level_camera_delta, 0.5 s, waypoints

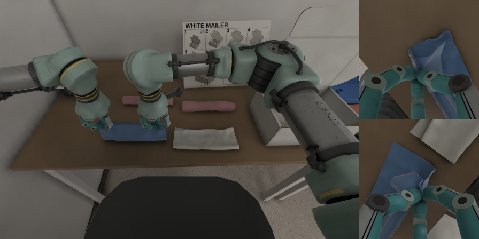R -77 433 337, 0 99 11, 0 11 -99, 5, tips 0 -6 145, 10 8 147, -11 7 147. L -268 432 337, -14 98 11, 1 -11 99, 4, tips 0 5 145, 10 -8 147, -10 -8 147. Base. Head 0 50. Camera 534, 0 77 64, 100 0 0

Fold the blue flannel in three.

R500534495500500500495t500504498i500498500m500498500 L500534495500500500496t500495497i499502500m500502500 B500500500
